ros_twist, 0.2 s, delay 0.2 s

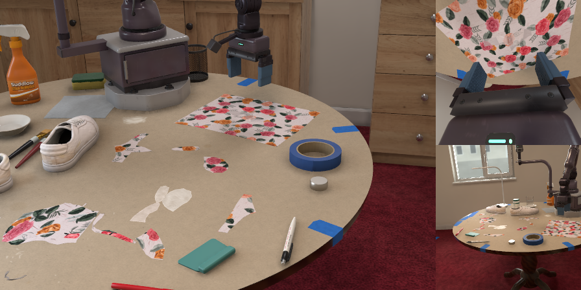R 306 148 115, 0 0 -100, -98 -21 0, 94. Camera 1476 -612 583, -79 45 -43, 51 86 -3

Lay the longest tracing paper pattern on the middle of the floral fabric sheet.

twist: {linear: {x: 0.000, y: 0.000, z: 0.000}, angular: {x: 0.00, y: 0.00, z: 0.00}}
gripper: {position: 0.094}
